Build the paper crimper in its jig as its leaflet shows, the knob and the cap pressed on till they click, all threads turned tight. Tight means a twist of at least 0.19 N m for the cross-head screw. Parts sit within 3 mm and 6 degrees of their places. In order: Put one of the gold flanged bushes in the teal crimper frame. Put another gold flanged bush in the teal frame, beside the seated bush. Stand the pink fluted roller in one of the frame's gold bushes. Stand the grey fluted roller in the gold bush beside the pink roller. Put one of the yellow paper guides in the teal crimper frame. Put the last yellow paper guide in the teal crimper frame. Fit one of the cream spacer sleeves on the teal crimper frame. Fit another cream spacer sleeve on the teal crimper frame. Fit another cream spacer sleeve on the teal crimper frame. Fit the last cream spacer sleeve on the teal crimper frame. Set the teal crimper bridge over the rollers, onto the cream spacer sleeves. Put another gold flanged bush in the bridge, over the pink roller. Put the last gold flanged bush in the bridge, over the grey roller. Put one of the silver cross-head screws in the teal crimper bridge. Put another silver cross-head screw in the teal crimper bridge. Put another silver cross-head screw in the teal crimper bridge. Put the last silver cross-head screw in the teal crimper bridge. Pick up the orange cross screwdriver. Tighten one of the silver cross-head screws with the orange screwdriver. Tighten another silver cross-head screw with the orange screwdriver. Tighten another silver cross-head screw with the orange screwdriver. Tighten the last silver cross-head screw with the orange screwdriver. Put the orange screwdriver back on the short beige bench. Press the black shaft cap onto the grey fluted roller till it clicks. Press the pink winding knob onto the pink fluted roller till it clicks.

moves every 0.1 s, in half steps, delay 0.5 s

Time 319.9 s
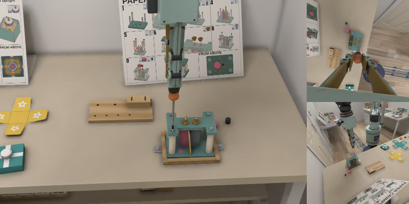C539 R507646458500600499496499400030e428510389

R501510498501588498500
R501510498501590498500
R503510499500590500500
R503510499502590501500
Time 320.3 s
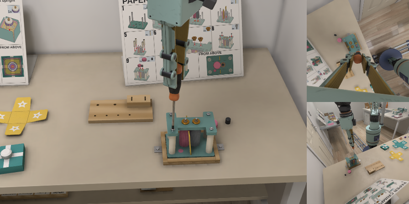C539 R508646458500600499438499422030e428510389

R502510497502588501500
R501510498500588500500
R499510497500590500500
R501510498500580500500
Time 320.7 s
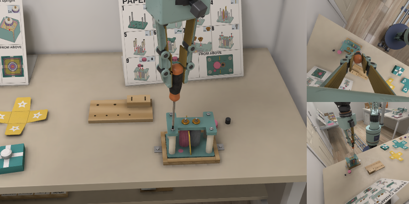C539 R508646458500600499404500473030e428510389

R501510498502548501500
R500510500
R499510502500504500500
hold
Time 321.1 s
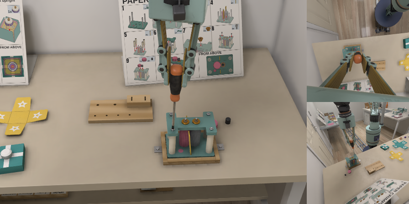C539 R508646457500600500406500534030e428510389

hold
R502502501
R502496501502494501500
R501496503502466501500
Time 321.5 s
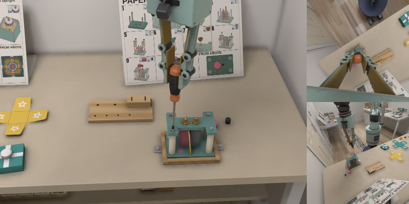C539 R509646457500600500420500559030e428510388

R501496503500434500500
R498498503500418500500
R498500503500414500500
R498500503500414500500
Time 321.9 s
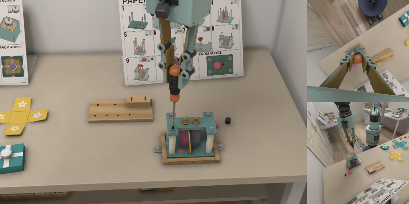C539 R509646457500600500420500560030e428510388

R499500502500414500500
R497500501500416500500
R497500501500416500500
R496500502500416500500
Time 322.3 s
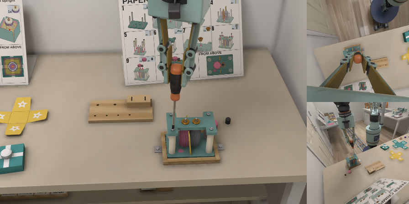C539 R509646458500600500402500518030e428510389

R497498501500414500500
R497500501500414500500
R498500499502414501500
R497500501502416501500
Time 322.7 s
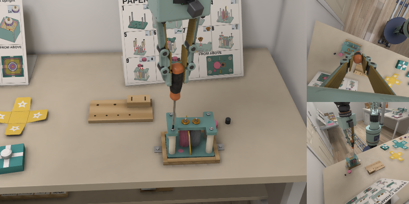C539 R508646458500600500409500458030e428510389

R498500499500416500500
R497500498501416498500
R497500498501414498500
R498500499500414500500
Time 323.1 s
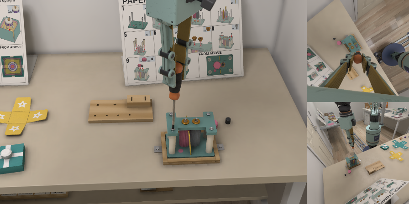C539 R507646458500600500451500413030e427509389

R498500499500414500500
R499500497500416500500
R499500497500416500500
R500500496500416500500
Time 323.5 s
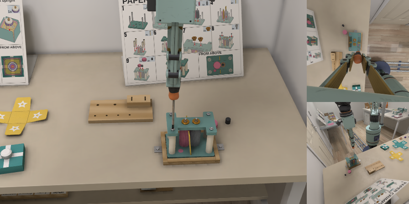C539 R507646458500600500510500400030e427509388

R500500496500414500500
R500500496500414500500
R501500498500416500500
R501500498499416502500
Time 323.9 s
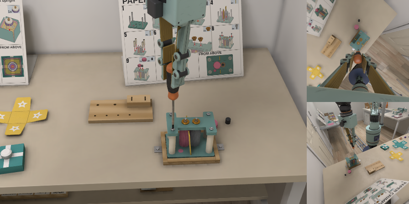C539 R506646458500600500565500424030e426509388

R501500498499414502500
R501502498500414500500
R502502497500414500500
R504502498500416500500
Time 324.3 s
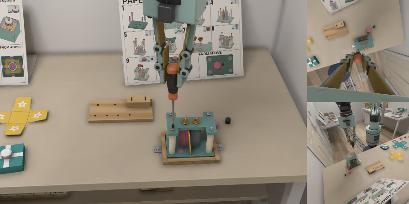C539 R507646457500600500597500476030e426508387

R503504499500422500500
R503510499500440500500
R500514500499472497500
R499516502498524499500
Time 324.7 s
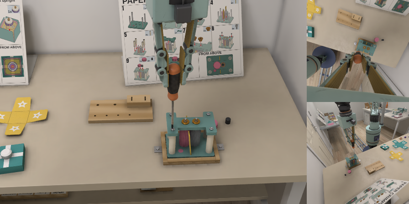C539 R507645456500600500593500537030e427509387

R497516501498566499500
R499516502500584500500
R497516501500586500500
R498516503500586500500
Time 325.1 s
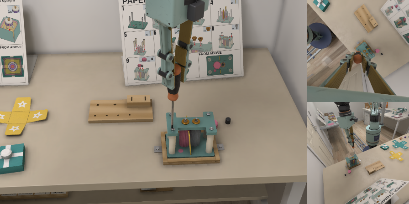C539 R507645456499600500565500576030e427509387

R498516503498586499500
R498516503500586500500
R498516503500586500500
R499516502500586500500
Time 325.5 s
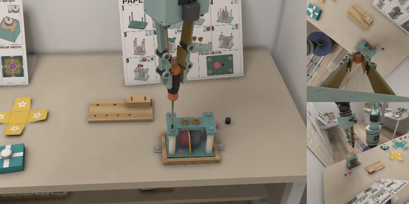C539 R507645456500600500591500542030e427509387

R500516504500586500500
R501516503502586501500
R501516503502586501500
R501516503502586501500
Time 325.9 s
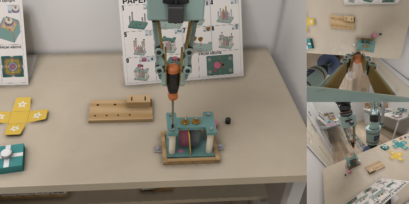C539 R507645457500600500599500483030e426509388

R501516503502588501500
R502516504502586501500
R503516502502586501500
R503516502502586501500
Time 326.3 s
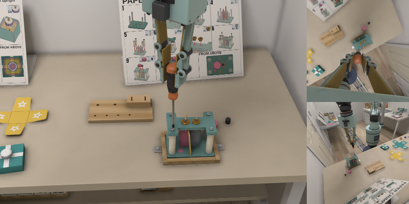C539 R507645458501600499572499430030e426509388

R503516502502588501500
R502516501502588501500
R503516502502588501500
R503516499503590499500
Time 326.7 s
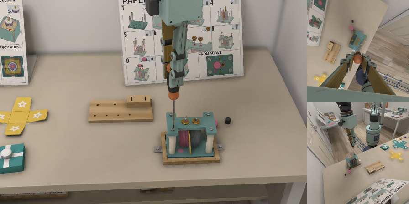C539 R507646458501600499519499402030e427509389

R504516498503590499500
R504516498503590499500
R504516498502590501500
R503516499500590500500
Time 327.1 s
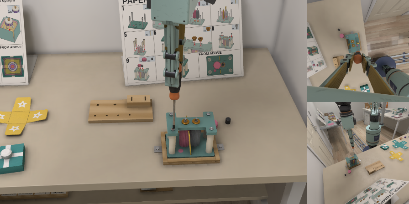C539 R507646458500600499459499409030e428510390

R501516498501588498500
R501516498501590498500
R502516497503590499500
R502516497502590501500
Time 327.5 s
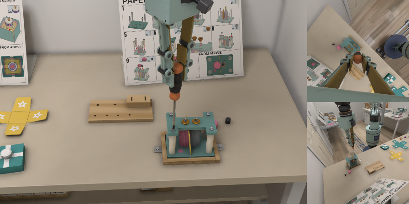C539 R508646458500600499413500450030e428510389

R500516496500588500500
R499516497500568500500
R498516499500534500500
hold
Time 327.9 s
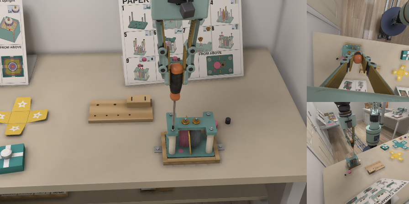C539 R508646458501600499401501511030e428510389

hold
R499506502
R501496503500496500500
R500494504500466500500
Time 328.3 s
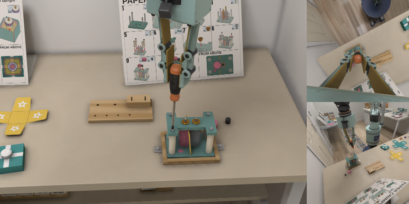C539 R509646457501600500419501559030e428509388

R500496504500436500500
R498500503500418500500
R498500503500414500500
R496498502502414501500
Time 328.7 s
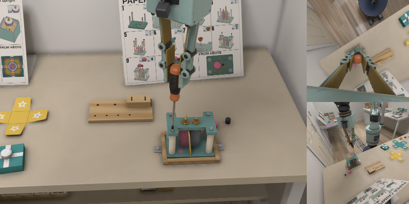C539 R509646457500600500420501559030e428510388

R496498502499416502500
R497500501499416502500
R496500502500414500500
R496500500500414500500
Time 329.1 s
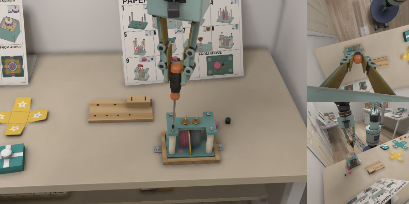C539 R509645458501600500402501517030e428510389

R496500500500416500500
R496500500500416500500
R496500500500414500500
R497498498500414500500
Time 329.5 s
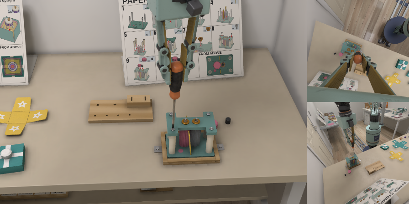C539 R508645459500600500409500458030e427510389

R499500497500416500500
R498500496499416502500
R498500496499414502500
R498498496500414500500
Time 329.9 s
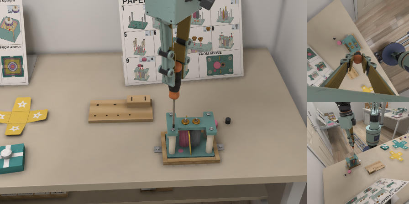C539 R507645459500600500451500413030e427509389

R499500497500416500500
R498500496500416500500
R500500496500414500500
R500498496500414500500
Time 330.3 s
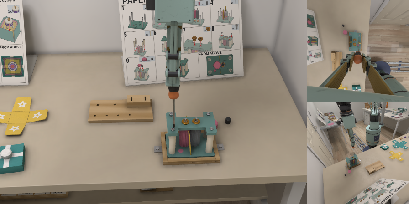C539 R506645458500600500510500400030e426509388

R502500497500414500500
R502502497500416500500
R502500497500416500500
R502500497500416500500
